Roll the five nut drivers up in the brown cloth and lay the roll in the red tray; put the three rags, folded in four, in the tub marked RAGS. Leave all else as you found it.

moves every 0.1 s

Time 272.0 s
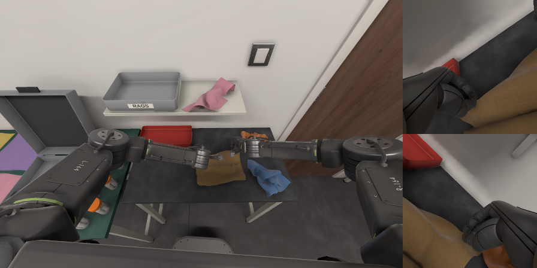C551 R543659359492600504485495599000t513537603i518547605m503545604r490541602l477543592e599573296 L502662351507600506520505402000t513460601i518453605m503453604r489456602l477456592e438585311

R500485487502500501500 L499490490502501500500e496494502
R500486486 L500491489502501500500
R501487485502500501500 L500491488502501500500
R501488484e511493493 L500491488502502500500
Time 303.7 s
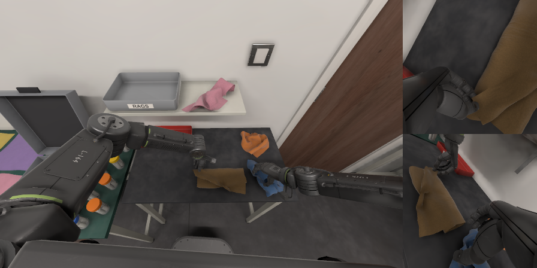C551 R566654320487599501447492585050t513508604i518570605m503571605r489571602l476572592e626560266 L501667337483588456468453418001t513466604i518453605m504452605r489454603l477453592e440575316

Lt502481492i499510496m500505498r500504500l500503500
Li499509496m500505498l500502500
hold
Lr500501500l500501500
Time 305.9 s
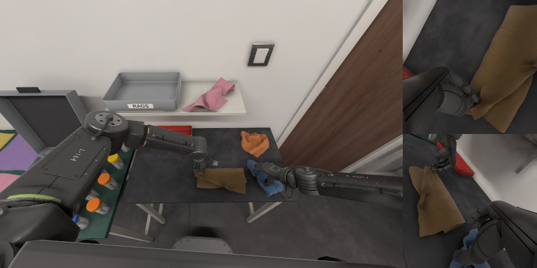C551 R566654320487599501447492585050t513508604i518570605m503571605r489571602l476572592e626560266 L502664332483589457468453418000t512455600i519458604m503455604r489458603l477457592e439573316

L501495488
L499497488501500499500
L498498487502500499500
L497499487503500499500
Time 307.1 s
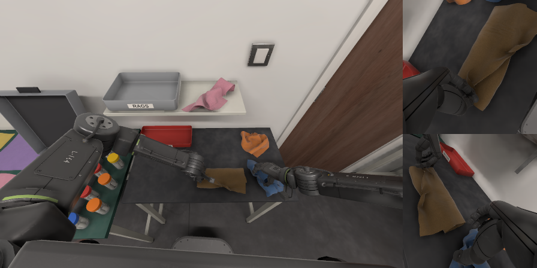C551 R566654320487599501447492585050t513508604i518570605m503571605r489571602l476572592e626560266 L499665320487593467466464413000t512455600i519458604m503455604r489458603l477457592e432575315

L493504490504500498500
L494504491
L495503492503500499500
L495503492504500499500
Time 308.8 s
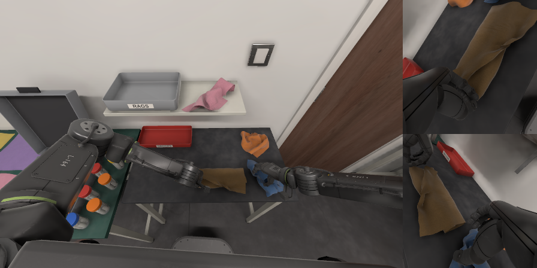C551 R566654320487599501447492585050t513508604i518570605m503571605r489571602l476572592e626560266 L497665316490596473465471411000t511465602i520454606m504454605r489457602l477455592e428577313

L499482502m500497500l499494500
L500484505499498501500t500508501i499494500m500494500r500492500l500495500
L501487509497495501500t501503501i499498500m500498500r500497500l500496500e504489505
L503489516494492502500t501505501i498495499m500494500r500494500l500494500e508487507
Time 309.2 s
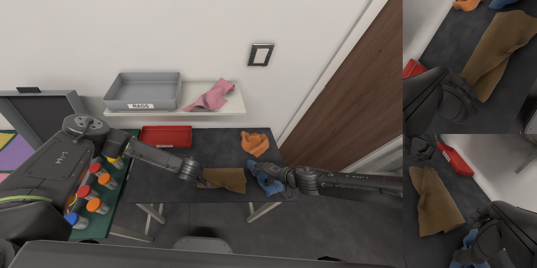C551 R566654320487599502447492585050t513508604i518570605m503571605r489571602l476572592e626560266 L497660317490595472467470411011t511473603i519449606m504450605r489449602l477449592e428573314

L504490523493490502500t501501501i499499499m500498500r500498500l500497500
L506491528493489502500t501505500i499494499m500494500r500494500l500493500
L507494529493489502500
L506498529494490501500
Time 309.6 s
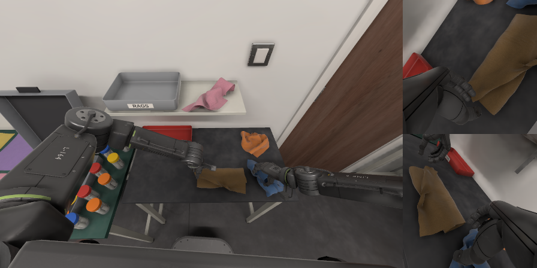C551 R566654320487599501447492585050t513508604i518570605m503571605r489571602l476572592e626560266 L499657327492592461480461410021t513477604i517444605m504444605r489443602l477442592e432570316

L506503528495490501500t500502500i500499500
L505507525496490500500
L504510520496490500500
L502512513497493500500e514507500
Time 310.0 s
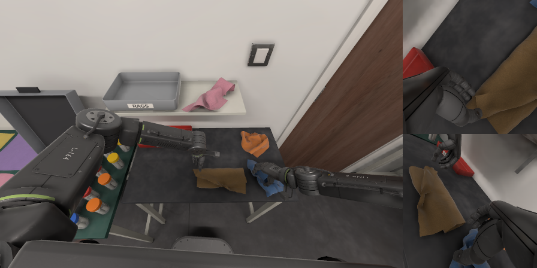C551 R566654320487599501447492585050t513508604i518570605m503571605r489571602l476572592e626560266 L501659336496589454492454411024t513479604i517442605m504442605r489442602l477440592e437572316

L501513506
L499514501
L499514498
L499512498
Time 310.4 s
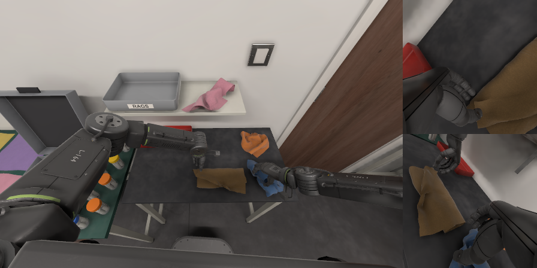C551 R566654320487599502447492585050t513508604i518570605m503571605r489571602l476572592e626560266 L502664338497588453494453412024t513479604i517443605m504442605r489442602l477440592e440575316

L499509498500499500500
L499506498
hold
hold
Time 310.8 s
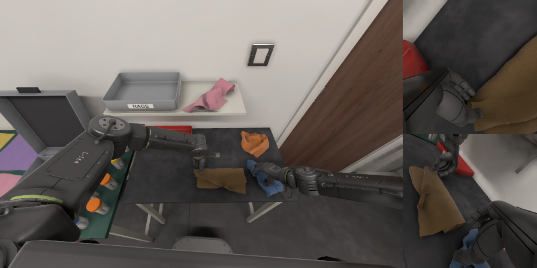C551 R566654320487599501447492585050t513508604i518570605m503571605r489571602l476572592e626560266 L502667337498588453495453412024t513479604i517443605m504442605r489442602l477440592e441577315

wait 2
L500500498t500498500i500502500m500502500r500502500l500502500
L500499497t500495500m500501500
L500499496t500498500i500501500m500502500r500503500
L499498496t500498500i500501500l500503500
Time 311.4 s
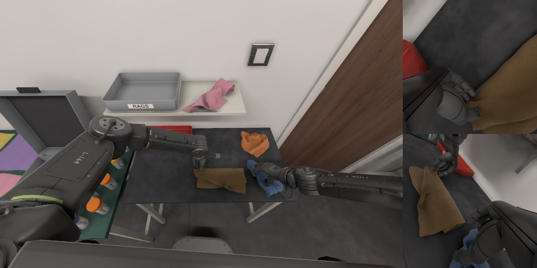C551 R566654320487599501447492585050t513508604i518570605m503571605r489571602l476572592e626561266 L502667337498588453495453412019t513476604i517444605m504444605r489444602l477442592e441577315

Lt500493498i500504499m500503499r500505500l500506500
L498499497t500497500i500504500m500504500r500503500l500504500
L499499497t500497499i500501500m500501500r500504500l500504500
L499498496t500503501m500500501
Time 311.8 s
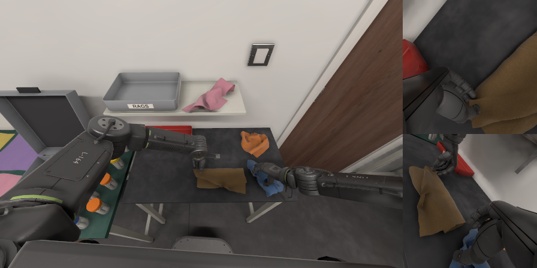C551 R566654320487599501447492585050t513508604i518570605m503571605r489571602l476572592e626561266 L502667336498588453495453412012t513472604i517447605m504447605r489448602l477447592e440577315

L499498496t500499501i500504500m500504500r500504500l500503500
L499498496i500504500
Lt500497500m500505500
Lm500501500r500503500l500504500
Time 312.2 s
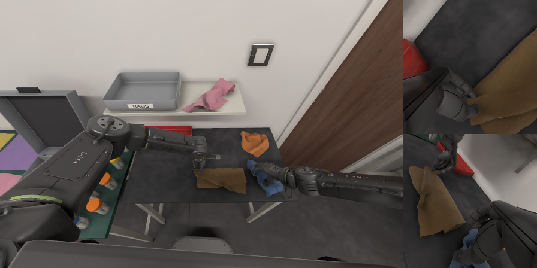C551 R566654320487599501447492585050t513508604i518570605m503571605r489571602l476572592e626561266 L502666335498588453495453412008t513472604i517450605m504451605r489452602l477450592e440577315

L499499498t501491497i500504499m500502499r500503500
Lt500496500i500504500m500504500r500505500l500505500
Lr500506500l500506500
Lt499500502i500503501m500504501r500506500l500506500
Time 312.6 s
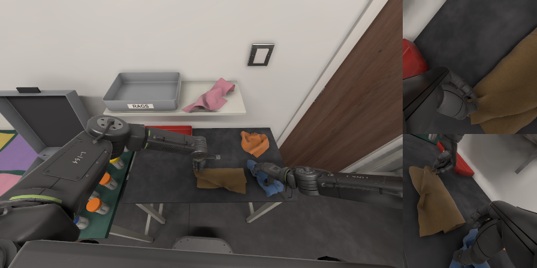C551 R566654320487599501447492585050t513508604i518570605m503571605r489571602l476572592e626561266 L502666335498588453495453412000t513467604i517454605m504454605r489457603l477455592e440577315

Lt499497501i500504501m500505500r500505499l500505499
Lt500496500i500505500m500505500
Lt500493499i500507498m500506499
Lt500492499i500504499m500502499
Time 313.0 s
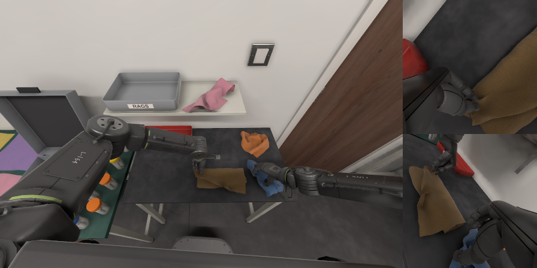C551 R566654320487599501447492585050t513508604i518570605m503571605r489571602l476572592e626561266 L502666335498588453495453412000t513467606i518455606m504457606r489461602l477460591e440577315

Lt501486495i499507497m500504497
Lt502478491i499512495m500506496
Lt503473488i498516493m500510495
Lt502474489m501509496
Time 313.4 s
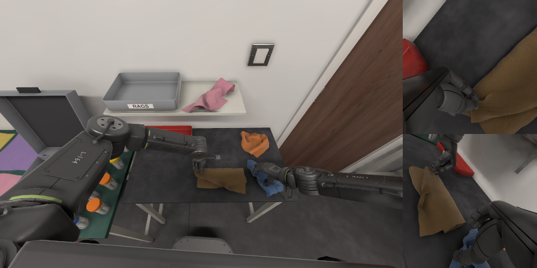C551 R566654320487599501447492585050t513508604i518570605m503571605r489571602l476572592e626560266 L502666335498588453495453412000t513465605i519456606m503458606r489462602l477460591e440577315

hold
hold
hold
hold
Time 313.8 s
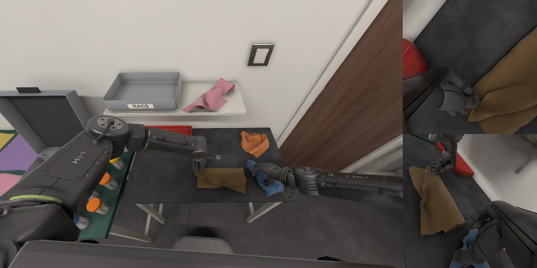C551 R566654320487599501447492585050t513508604i518570605m503571605r489571602l476572592e626561266 L502666335498588453495453412000t513461605i521456606m505459606r489462602l477460591e440577315

hold
hold
hold
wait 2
L498495498
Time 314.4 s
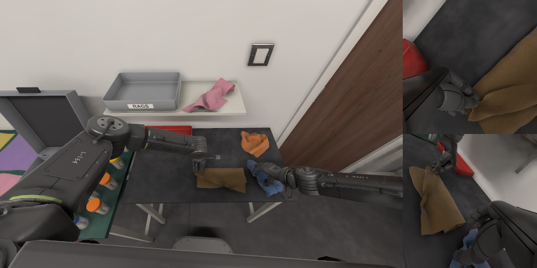C551 R566654320487599501447492585050t513508604i518570605m503571605r489571602l476572592e626561266 L502666335498588453495453412000t513461605i521456606m505459606r489462602l477460591e440577315

L497490497
L496487496
L496487495
L496487494501500500500
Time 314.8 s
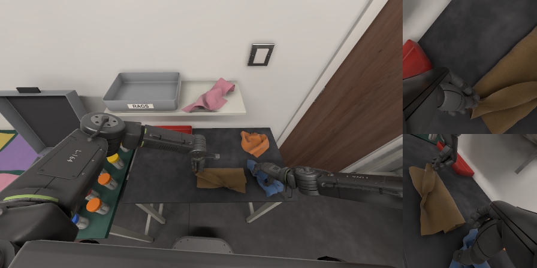C551 R566654320487599501447492585050t513508604i518570605m503571605r489571602l476572592e626561266 L501662333498588453495453412000t513461605i521456606m505459606r489462602l477460591e437574316

L496487494502500500500
L496487493503500500500
L495488491504500500500e493490502
L495489490505500500500
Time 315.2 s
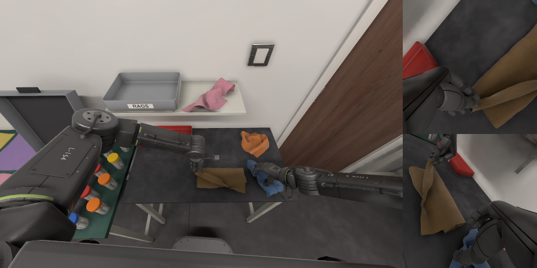C551 R566654320487599501447492585050t513508604i518570605m503571605r489571602l476572592e626560266 L500657331498590457495457410000t513461605i521456606m505459606r489462602l477460591e434571316

L495490489506500499500
L495493489506500499500
L495496489506500500500
L495500488506500500500
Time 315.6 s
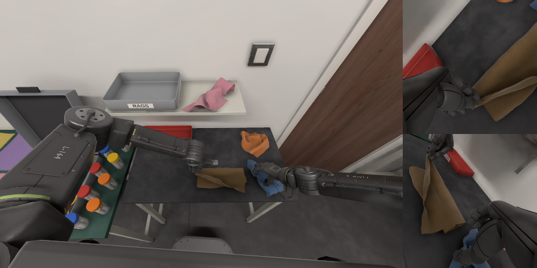C551 R566654320487599501447492585050t513508604i518570605m503571605r489571602l476572592e626560266 L499655328498593464495464407000t513461605i521456606m505460606r489462602l477460591e431569316

L495504487506500500500
L495507487506500500500
L496508487507500500500
L496509488507500500500
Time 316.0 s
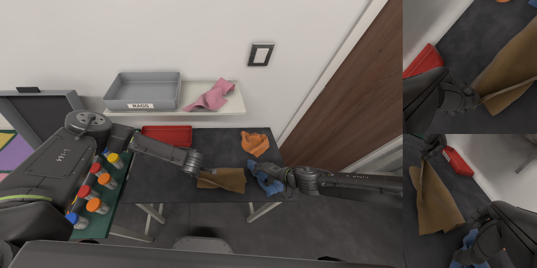C551 R566654320487599501447492585050t513508604i518570605m503571605r489571602l476572592e626560266 L497658324498596472495472404000t513461605i521456606m505460606r489462602l477460591e430572315

L496509489507500499500
L496509490506500499500
L497509491505500499500
L498509492505500500500e503507498
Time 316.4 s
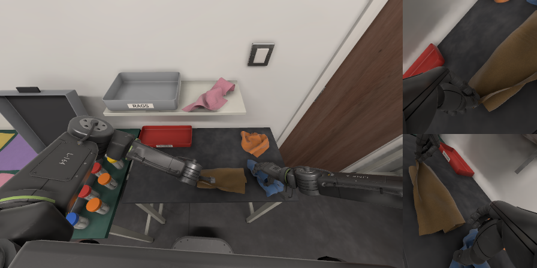C551 R566654320487599501447492585050t513508604i518570605m503571605r489571602l476572592e626560266 L496661321499598479495479402000t513461605i521456606m505460606r489462602l477460591e429576313

L498510492505500500500e504508498
L498510493506500500500e503509497
L498510494505500500500e502509497
L498507495
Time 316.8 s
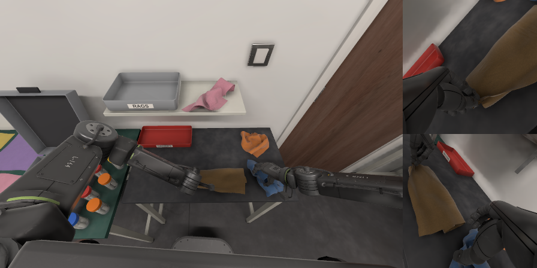C551 R566654320487599502447492585050t513508604i518570605m503571605r489571602l476572592e626560266 L496665319499599485495485401000t513461605i520456606m505460606r489462602l477460591e430579313

L498503497502500500500
hold
hold
hold
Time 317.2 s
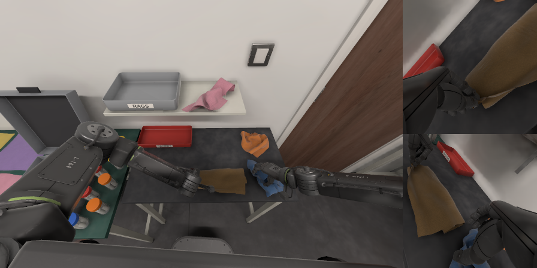C551 R566654320487599501447492585050t513508604i518570605m503571605r489571602l476572592e626560266 L496666319499599486495486401000t513461605i520456606m505460606r489462602l477460591e431580312

hold
hold
hold
hold
hold
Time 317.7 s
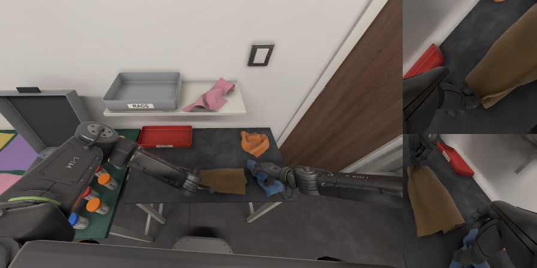C551 R566654320487599501447492585050t513508604i518570605m503571605r489571602l476572592e626560266 L496665319499599486495486401000t513461605i520456606m505460606r489462602l477460591e431580312

hold
hold
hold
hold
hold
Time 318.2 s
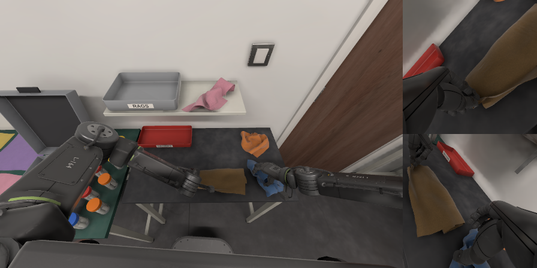C551 R566654320487599501447492585050t513508604i518570605m503571605r489571602l476572592e626560266 L496665319499599486495486401000t513461605i520456606m505460606r489462602l477460591e431580312

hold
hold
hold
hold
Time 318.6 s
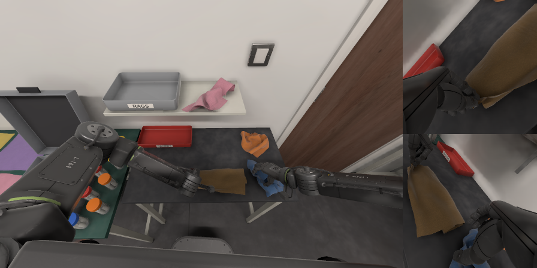C551 R566654320487599501447492585050t513508604i518570605m503571605r489571602l476572592e626560266 L496665319499599486495486401000t513461605i520456606m505460606r489462602l477460591e431580312

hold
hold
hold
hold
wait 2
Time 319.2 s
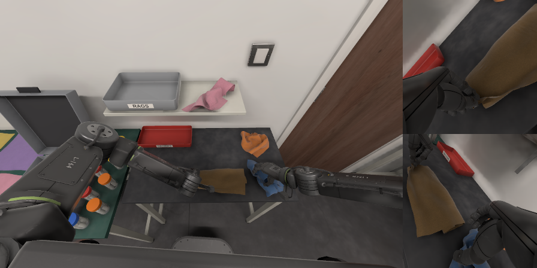C551 R566654320487599501447492585050t513508604i518570605m503571605r489571602l476572592e626560266 L496665319499599486495486401000t513461605i520456606m505460606r489462602l477460591e431580312

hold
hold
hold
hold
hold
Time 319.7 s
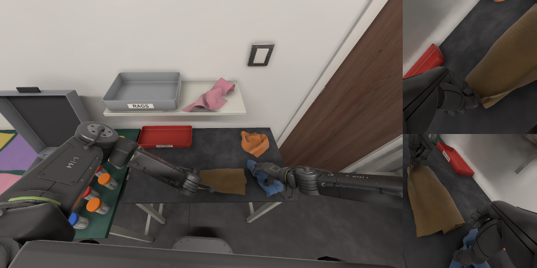C551 R566654320487599501447492585050t513508604i518570605m503571605r489571602l476572592e626560266 L496666319499599486495486401000t513461605i520456606m505460606r489462602l477460591e431580312

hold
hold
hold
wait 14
R496499500500501500500t500498500i500502500m500502500r500502500l501502500 L498502496
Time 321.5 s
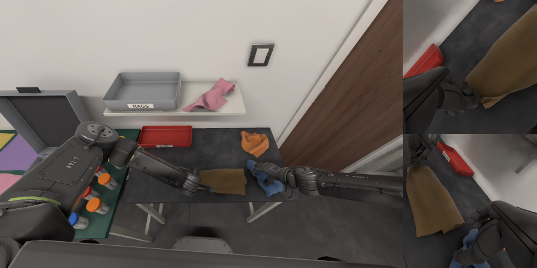C551 R566654320487599502447492585050t513508604i518571605m503571605r489571602l476572592e626560266 L496666319499599486495486401000t513461605i520456606m505460606r489462602l477460591e431580312

R493499501499502499500i500503500l501503500 L498504492
R490499502499503499500t500497500i500503500m500503500r500503500 L497505491
R490499502498503499500l500502499 L498504492i496515494
R490499502498503499500t500496500i500503500m500503500r500504500l500504499 L498503493t501485494i496511496m499504498r500498500l499498501
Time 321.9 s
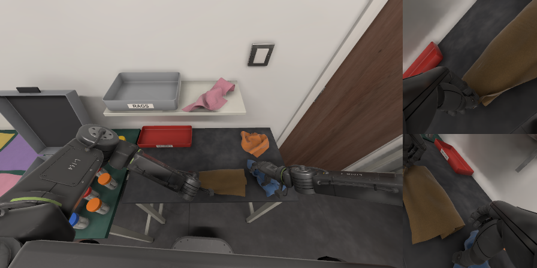C551 R563654321488599500450494586056t513505604i518574605m503574605r489574602l477574592e625561269 L495667316499599486495486401000t513461605i518455606m505460605r489462602l477460591e431581311

R490499502498503499500t500498500i500502500r500502500l499504499 L499502494t500495498i498506498m499500499r500496500l499496501
R490499501t500496500i500504500m500504500r500504500l499505498e496505506 L498502496t500508500i501495500m499491500r500491500l499490501
R490499501499502499500t500498500i500502500m501502500r500502500e496507505 L498501497t499502499i500503499m500496500r500496500l500497500
R490499501499503499500t500496500i500504500m501504500r500504500l500504498 L499500497t499507499i500495499m500491500r500493500l500495500
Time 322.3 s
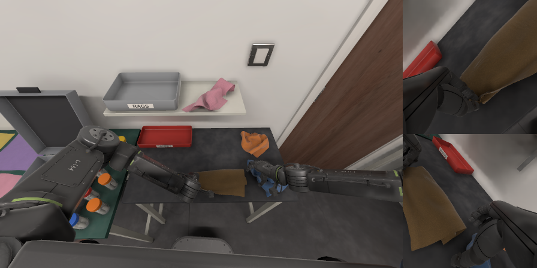C551 R559654321489599498453496588063t513502605i518577605m503577605r489578602l477577591e623562271 L495668315499599486495486401000t512467605i518456606m504455605r489455602l476453592e431582311

R490500502498503499500i500502500m500502500r500502500 L499500496t500502499i500497499m500499500r500499500l501500499
R490499502498503499500t500496500i500504500m500504500r500504500l499505498 L499500496t500507499i500491497m500494500r500494500l500495499
R490499502498503499500i500502500m500502500r500502500 L499500496t500502500i500497499m500498500r500497500l500496500
R490499502499503499500t500497500i500504500m500504500r500504500l499505498 L499499495t500507500i500493500m500493500r500492500l500493500
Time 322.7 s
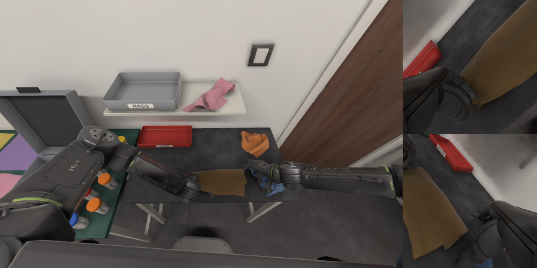C551 R556654322490599496456499590071t512497605i518581605m503581605r489581602l477580590e622562274 L495668314499599486495486401009t512472604i518449604m504450605r489450602l476449592e430583311

R490499502499503499500 L499498494t500504500i500496501r500495500l500494500
R490499502499503499500t500497500i500503500m500504500r500504500l500504498 L498498493t500509500i500492501m500491500r500491500l500492500
R490499502 L498497492t500503500i500497500m500497500r500497500l500496500
R490500502499502500500t500497500i500503500m500503500r500503500l500503498 L498496493t500507500i500493500m500493500r500493500l500492500
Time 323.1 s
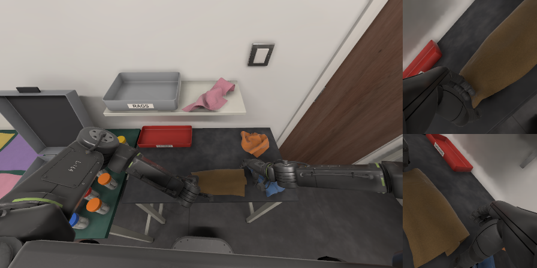C551 R553654323490599495459500591078t512494604i518585605m503585605r489586603l477583588e620563277 L495667311499599486495486401023t512478604i518443605m504443605r489442602l477441592e430583310

R490500502499503500500 L499495495t500502500i500498500m500498500r500498500l500497500
R490501501t500497499i500503499m500503500r500503500l500504498 L500492498t500507500i500493500m500493500r500493500l500492500e500494503
R489501501499503499500 L501489499t500503500i500498500m500498500r500498500l500498500e500492504
R489501502t500496499i500503499m500504500r500503499l499505497 L502486500t501508500i500493500m500493500r500493500l500493500e500491504
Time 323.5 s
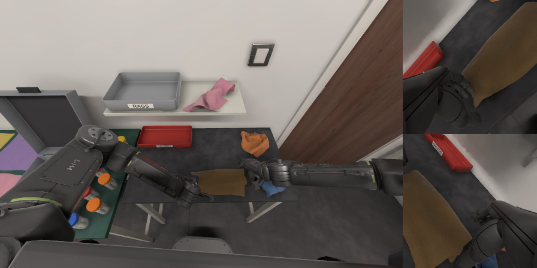C551 R549654324491599494463502593081t512491604i518585605m503588605r489589603l477587586e618565280 L495664311499599486495486401034t512484604i518437605m504437605r489437602l477435592e430582311

R489500502499503500500t500499500i500503499m500501500r500501500l500502499 L502486500t501503500i500498500m500498500r500498500l500498500e500492504
R490500502t500497499i500506498m500503499r500503499l500503498 L503488500500500499500t500507500i500493500m500493500r500493500l500493500
R490501502500503500500 L503491500501500498500t500502500i500498500m500498500r500498500l500498500
R490502502500503499500t500496498i500504498m500504498r500504498l499505497 L504493502501499498500t500507500i500493500m500493500r500493500l500494500
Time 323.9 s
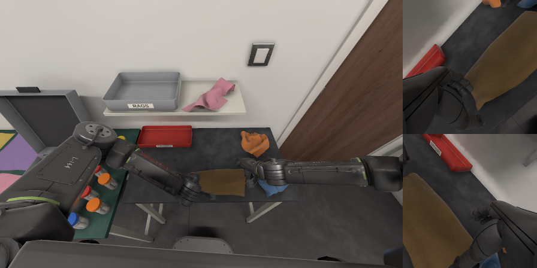C551 R546654325491599494465503594081t512488603i518591604m503591604r489591602l477588586e615566283 L496660311500599487495487401045t512489604i518432605m503432605r489431602l477429592e430579312

R490502502499503499500t500498499i500502499m500502499r500502499l499503498 L504495504502498497500t500502500i500498500m500498500r500498500l500499500
R490502502t500495497i500504497m500504498r500504498l499505496 L505496505502498497500t500507500i500493500m500493500r500493500l501497500
R491502502499502500500t500501500i500501499m500500501r501500500l500499500 L505496506503498496500t500502500i500499500m500499500r501499500l500499500
R491502501499503500500t500495497i500506496m500504497r500504497l500504497 L506496507503498496500t500507500i500494500m500494500r501494500l500495499
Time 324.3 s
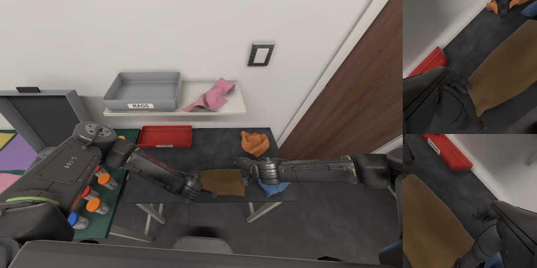C551 R543656326491599493468504595081t512485601i518590604m503594603r490594600l476591583e613568286 L499659314504599490497490401055t512495604i518427605m503427605r489426602l477425592e430580312

R492502501500503500500t501502501i500501499m500498501r500498501l500499501e492502508 L506497508503498496500t500502500i500499500m500499500r500499500l500498499
R492502501500503500500t500496497i500510494m500504497r500504497l500504497 L507498508503498497500t500507500i500493500m500493500r500493500l500494498
R493502501t500497498i500510495m500504498r500504498 L507498508503498497500t500501500i500498500m500498500r500498500l500497499
R494503501499502500500t500495497i500508495m500505497r500505497l500504497 L507498508502499497500t500506500i500493500m500493500r500493500l500494498
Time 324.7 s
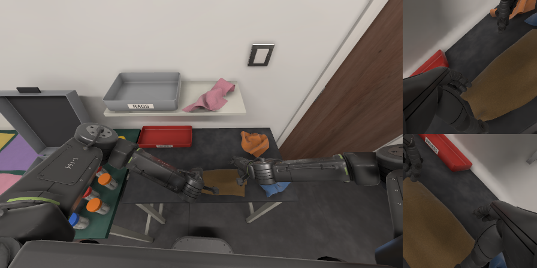C551 R540657327491599492471505596081t513482599i517597601m503598601r489598598l476595580e610569288 L501658317509599493499493400065t512500604i518422605m503422605r490421602l477422590e431580312

R495503501i500504496 L507499508502499497500t500502500i500498500m500498500r500498500
R495503501i500501498 L506500507502499497500t500507500i500493500m500493500r500493500l499494497
R495504500 L506501506t500502500i500499500m500498500r500498500l499497498
R495505500 L506502506t500506499i500494499m500493500r500494500l499494497
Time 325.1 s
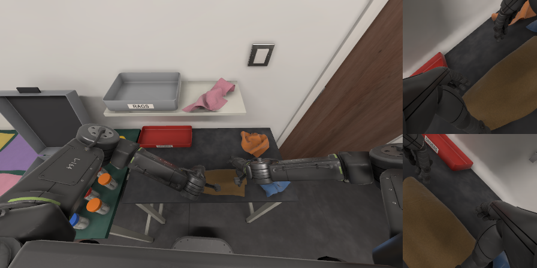C551 R539659327491599492472505596081t513480598i517599598m503600600r489600597l476597579e608570289 L504659320511599495500495400076t512505604i518416606m503416605r490416602l477419589e431581312

R495506500 L507504507t500503500i500498500m500497500r500497500l499496498
R496507500 L507506506t500508497i500493497m500492498r500492499l499492495e510501502
R496508500 L506508506t500503499i500499500m500499500r500499500l500497499
R497508500 L506508506t501504498i500495497m500495498r500495498l500494496
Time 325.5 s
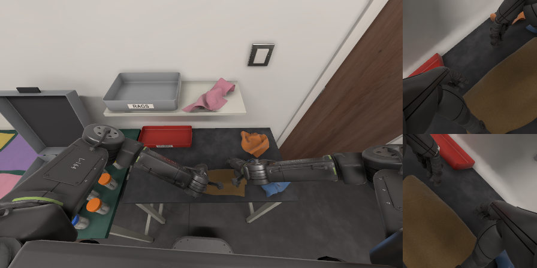C551 R537661328491599492472505596081t513480598i518599598m503600600r489600597l476597579e607573290 L506661322512599495500495400080t512512602i518410604m503410605r489410602l477413586e434582312

R497507500 L506508506t500509496i500491495m500491495r500491495l500490493
R498505499 L504506504t499510495i500490494m500490495
L502503501500500500500i500490494r500493496l500494495
hold
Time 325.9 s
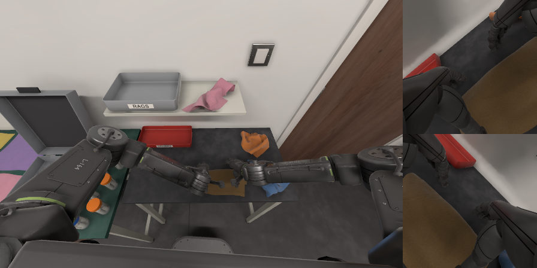C551 R537663328491599492472505596081t513480598i518599598m503600600r489600597l476597579e606574290 L508663324511599495500495400080t512521598i518403601m503401600r489401597l477404580e436583312

Lt500501499
Lt501500500i500496497l499498498
R499501500 L499501499t501499500i500497497
R499508499502500500500 L499508499502500500500i500497497
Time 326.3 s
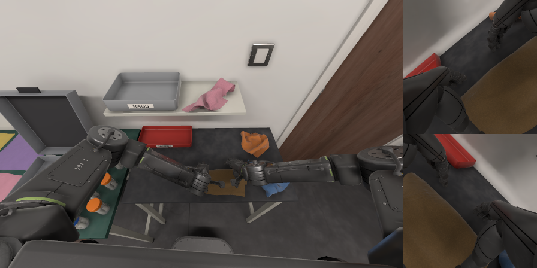C551 R537664328491599492472505596081t513480598i518599598m503600600r489600597l476597579e606574290 L508664324511599495500495400080t512521598i518402600m503400600r489400596l477405581e437583312

R499517499504500500500 L499517499504500501500
R500520498505500500500 L500520499505500501500
R500518498505500501500 L500518498504500501500e508512495
R500514498 L500513499503500500500e506507497
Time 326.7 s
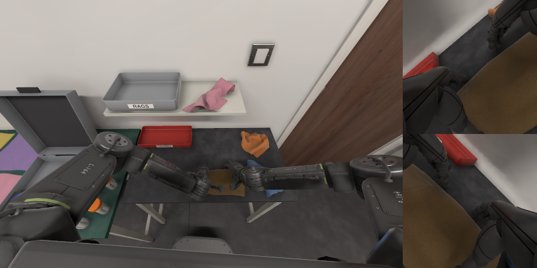C551 R537670328490599497472500596081t513480598i518599598m503600600r489600597l476597579e605580288 L508670324510599500500500400080t513520598i518402600m503400600r489400596l477405580e439587310

R500510499 L499510499e504505498
hold
hold
hold
Rt500502502i500498502m500497502r500496502l501497502 Lt500498501i500503501m500503502r500503502l500502501
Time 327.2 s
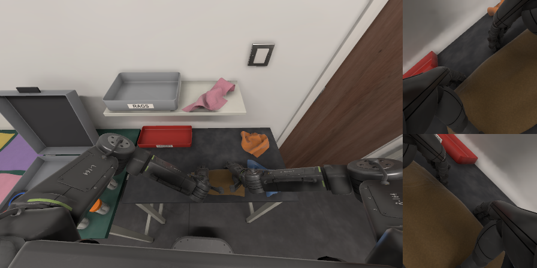C551 R537672328490599498472499596081t513480598i518599598m503600600r489600597l476597579e604582287 L508672324510599501500501400080t513520598i518402600m503400600r489400596l477405580e440589309

Rt500503501i500499500m500499500l501497503 Lt500497501i500504501m500501500r500504503
Rt500509504i500496502m500497501 Lt500493503i500510505m500502501r500511506l500507505
Rt500503501i500498501m500499500l500499501 Lt500498501i500500499r500503501l499499499
Rt500504501i500496502m500498501 Lt501499501i501494497m500502502r500499499
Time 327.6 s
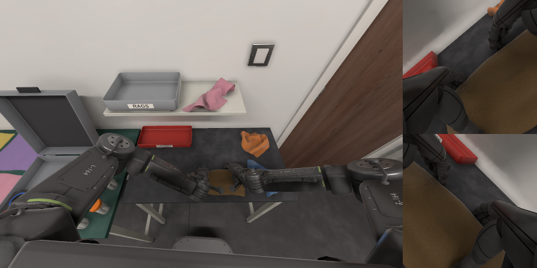C551 R537672328490599498472499596081t513485601i517596600m503597601r489596598l477594582e604582287 L508672324510599501500501400080t513515600i517410604m503402601r489408601l477411585e440589310

Rt500510503i500493503m500496501 Li501494496m500502501r500496498l499496498
Rt500498499i500501500m500501500 Lt500501500i500497498
Rt500503501i500499501m500499501r500495503l500496503 Li500501500l500497498
Rt500495499i500501500m500500501r500499501 Lt499498501i500503502m500503502r500503502l500502501
